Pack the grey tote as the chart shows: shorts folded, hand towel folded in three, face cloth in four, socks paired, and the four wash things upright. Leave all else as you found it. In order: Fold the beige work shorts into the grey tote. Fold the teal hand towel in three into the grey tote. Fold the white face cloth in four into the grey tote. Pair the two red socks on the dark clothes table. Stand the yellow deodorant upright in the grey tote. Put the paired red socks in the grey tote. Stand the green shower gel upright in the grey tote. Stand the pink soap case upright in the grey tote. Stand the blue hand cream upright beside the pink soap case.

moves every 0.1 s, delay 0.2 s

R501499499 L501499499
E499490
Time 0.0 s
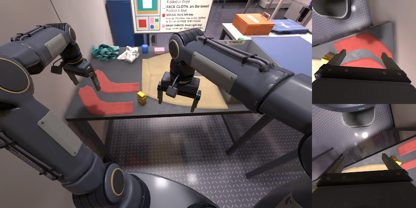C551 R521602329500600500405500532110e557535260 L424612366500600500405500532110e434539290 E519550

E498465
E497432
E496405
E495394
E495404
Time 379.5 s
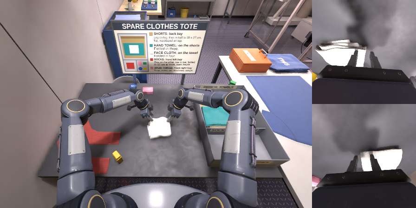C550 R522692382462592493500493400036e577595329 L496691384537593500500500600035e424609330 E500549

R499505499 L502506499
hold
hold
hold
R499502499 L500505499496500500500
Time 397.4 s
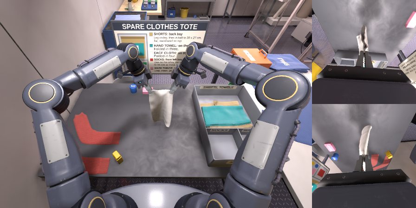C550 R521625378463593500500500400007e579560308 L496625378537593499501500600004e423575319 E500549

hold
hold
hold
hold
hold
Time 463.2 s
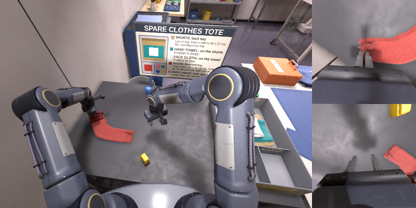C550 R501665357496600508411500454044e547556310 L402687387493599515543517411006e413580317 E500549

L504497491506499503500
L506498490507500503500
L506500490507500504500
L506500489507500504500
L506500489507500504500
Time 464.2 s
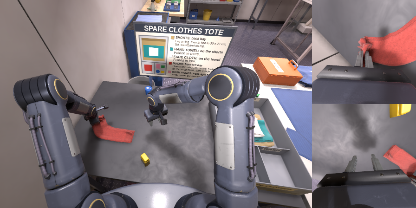C550 R501665357496600508411500454044e547556310 L407686378482591538540542419006e428566315 E500549

L504506491507499503500e545512516
L504506492507500504500e543515515
Le526512509
L500501498
hold
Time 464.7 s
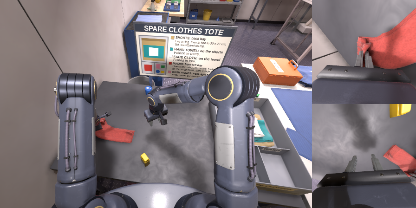C550 R501665357496600508411500454044e547556310 L409690373477585548538553424006e448570322 E500549

hold
R508497495500500500503 L502493503495500497500
R517494491500500500504 L503485507489500494500
R519493488 L500478509487500494500
R519493488500500500506 L498476510487499495500
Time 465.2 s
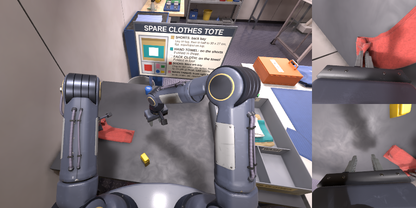C550 R503664356496600508411500454044e548555309 L409690373478586546538551423006e446569321 E500549

R518494489 L500479508487499494500
R518495490 L502482505488499493500
R517495489 L503484502491498494500
R517495488 L504485500495496497500
R516495488499499500500 L505486499497495498500e498499498
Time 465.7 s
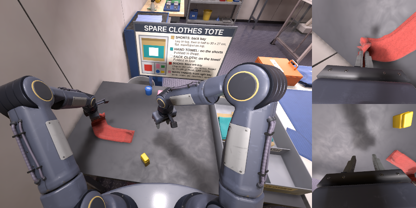C550 R512661351496600508411500454050e555550304 L410679378487596524544527414006e418565310 E500549

R516496488499499500503 L506487499497495498500
R514496488 L508488499497495498500
R514496488500500499504 L510488499497495498500
R515496488 L511489498497495498500
R515497488499500500505 L512491498497495498500
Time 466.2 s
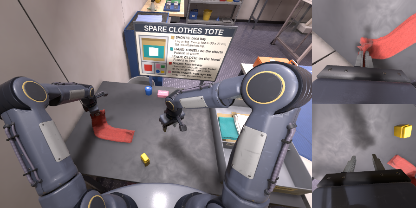C550 R521659345496600507412500453050e561546298 L412672378491598516552518416006e417564308 E500549

R516496487 L512492498496494497500
R516496486499499500500 L512494498497494498500
R518496485499499499500 L514496495499493500500
R520495484498500498504 L516497491501491501500
R522495482497500498500 L518496488502490502500
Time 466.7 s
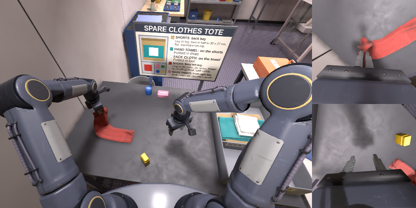C550 R529657338497600506412500453055e567543292 L418668378493599509561511421006e420563309 E500549

R522495482497500499500 L519497485502490503500
R517496486497500499500 L520498484502490503500
R512497490497500498500 L519498485502490503500
R506498494 L517500487502491503500
R502499497500500500503 L516502488502493504500
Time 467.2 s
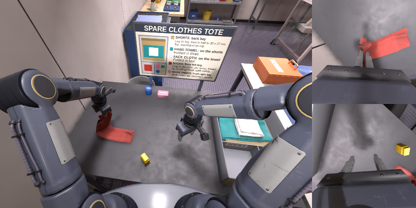C549 R539655330499600502412500452059e572541284 L427667372488599510573516433006e428557307 E500549

R500500499500500500500 L514504489503494505500e527493501
L513506489503494505500e535494503
L514508489503494505500e542497504
L514509489503494505500e551500504
L513509490503494505500e557504503
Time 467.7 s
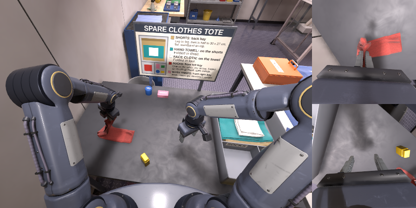C549 R540655329500600500412500452062e573541284 L436669366479597513579525445006e441553307 E500549

L512509491503494505500e557508501
R500499499 L511510491503495506500e553512501
L511512491503495506500e551515500
L511513491502494505500e548519500
L511515491502494505500e547523499
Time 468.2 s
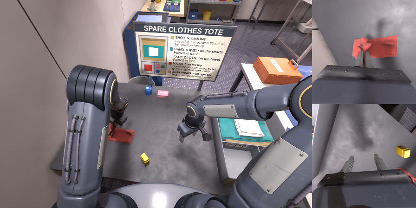C549 R540655329500600500412500452062e573541284 L442674361468594515582535455006e470555307 E500549

L510516492503495505500e544525498
L509516493503495505500e539526497
L507516494502495504500e534526497
L506515495502496503500e528524497
L506515495502497503500e525524497
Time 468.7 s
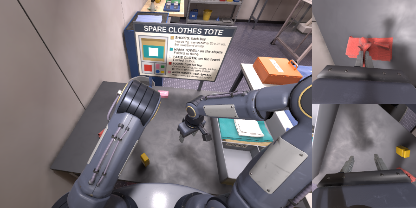C549 R540655329500600500412500452062e572541284 L448683357458589515582545465006e493567306 E500549

L505513496502497503500e521522497
L503508497e512514498
Le505506499
L499499499
hold
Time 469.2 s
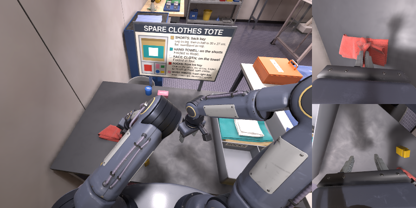C549 R540655329500600500412500452062e572541284 L451690355452587515582550471006e505578305 E500549

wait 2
L499500499
R498500499 L498500499
hold
R499499499
hold
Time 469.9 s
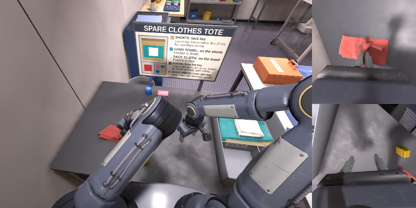C549 R540655329500600500412500452062e572541284 L450690355453587515582550471006e505578305 E500549

hold
L497500500499500496500
L494501499497500491500e474486514
L492501499496500488500e467483516
L493501499496500489500e465485515
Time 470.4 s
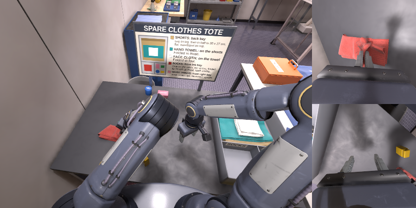C549 R540655329500600500412500452062e572541284 L449690355456589514583546470006e503577306 E500549

L493501499497500489500e461484514
L493501499497501488500e458486514
L493501498496501489500e457488512
L494500499496500490500e459491510
L496500499498500493500e474495506
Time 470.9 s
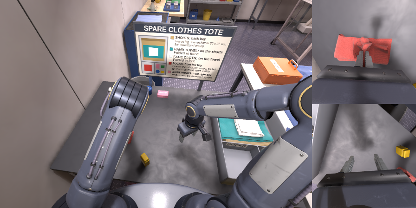C549 R540655329500600500412500452062e572541284 L446691355476597508591525466006e484568314 E500549

hold
hold
L500499499
L499499499500499500530
hold
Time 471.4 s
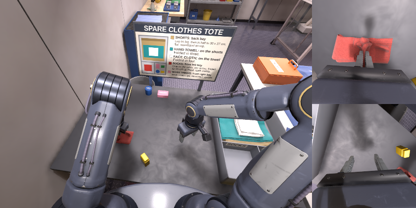C549 R540655329500600500412500452062e572541284 L445691355484599505592517465006e473566316 E500549

hold
hold
hold
hold
hold
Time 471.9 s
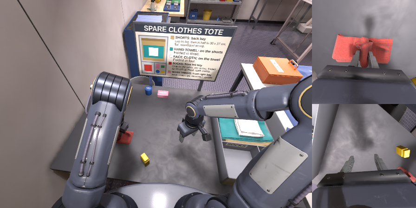C549 R540655329500600500412500452062e573541284 L445691355484599505592517466033e473566316 E500549

hold
L501486499500500499500
L501474499500500498500
L502473499499501498500
L503479498499500497503
L509487498499498495503
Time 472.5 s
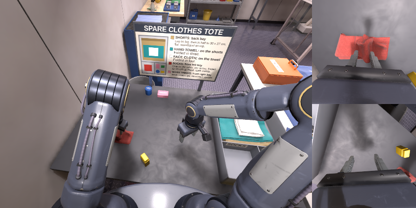C549 R540655329500600500412500452062e573541284 L445684355486599505593515466036e472562313 E500549

L516492496498497493504
L525495494497497491500
L530497493497497491500
L521498495
L508499497
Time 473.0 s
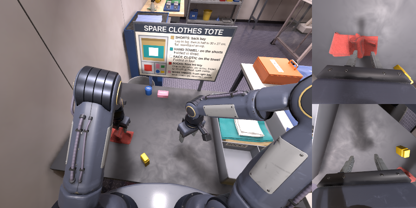C549 R540655329500600500412500452062e573541284 L454679353497600501595503469040e469556309 E500549

hold
hold
L500507497500498499500
L500515494500497499497
L500518493500497500500
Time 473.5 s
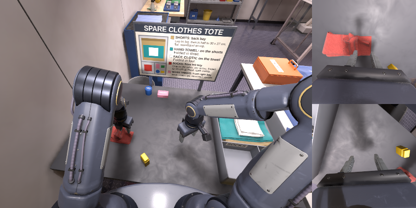C549 R540655329500600500412500452062e573541284 L458679352500600500595500470040e469556308 E500549

L500516494501497500500
L500515495500497500500
L500514496500497500497
L500514498
L500513499
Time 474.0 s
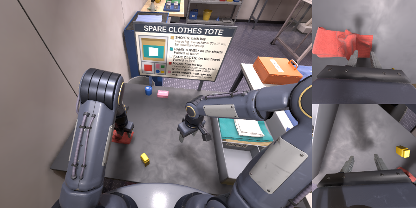C549 R540655329500600500412500452062e573541284 L458688349500600500597500476035e469560313 E500549

L499512500
L499511499
L499510499
L499508499
L499505499
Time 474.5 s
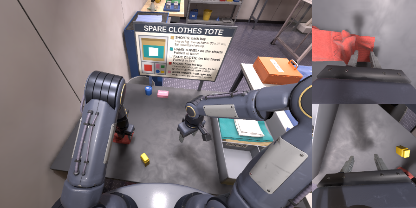C549 R540655329500600500412500452062e573541284 L457695349500600500597500477035e469565317 E500549

hold
hold
L497503499500500500493
L496503500500500500490
L495503500500500500490
L494503500500500500490
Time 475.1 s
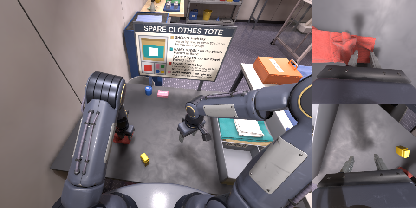C549 R540655329500600500412500452062e572541284 L457696350500600500597500476035e468566318 E500549

L494503500
L495503499500500499490
L495503499500500500490
L495503500499500500490
L496503499
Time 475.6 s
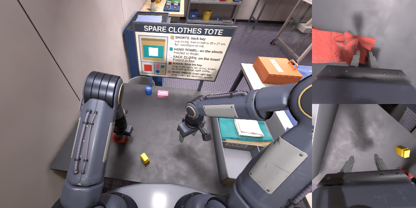C549 R540655329500600500412500452062e572541284 L455696350500600501597500477025e466566318 E500549

L497503499
L500503498500500500492
L500503498500500500492
hold
hold
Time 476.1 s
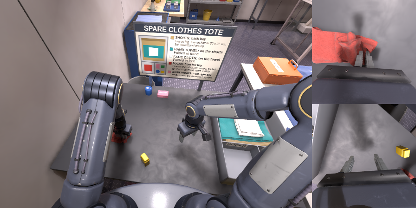C549 R540655329500600500412500452062e572541284 L454696351500600500597500477008e466567319 E500549

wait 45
L499499498
L499494498
L498491499e495493496
L497488500e494492495
L495486500e497491494
L495484500
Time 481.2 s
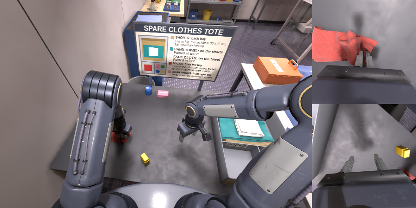C550 R540655329500600500412500452062e573541284 L453694350500600500597500476008e465565317 E500549

L494484501
L493485501
L492487501500500499500
L492489501500500498500
L491490501499500498500
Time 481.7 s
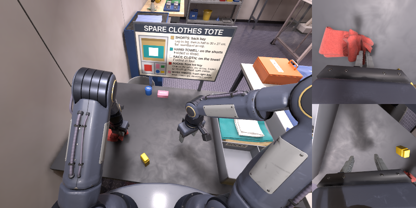C549 R540655329500600500412500452062e573541284 L450686351500600500597500477008e464560313 E500549

L491491501499500498500
L491492501500500497500
L491494501
L494496500499500499500
hold
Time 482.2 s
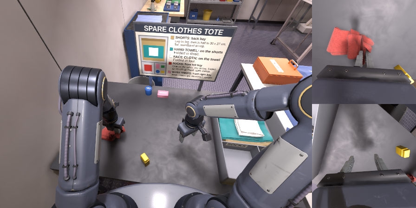C549 R540655329500600500412500452062e573541284 L446681352504600499597496477008e458557312 E500549

hold
hold
hold
hold
L494497501500500498500
L489495502500500495500
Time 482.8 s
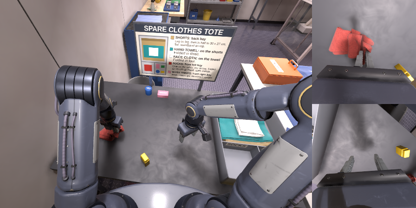C549 R540655329500600500412500452062e573541284 L444680352505600498597495477008e457557312 E500549

L486495503499500494500
L486496503499500495500
L487497503499500495500
L487498502499500494500
L487500503499500494500
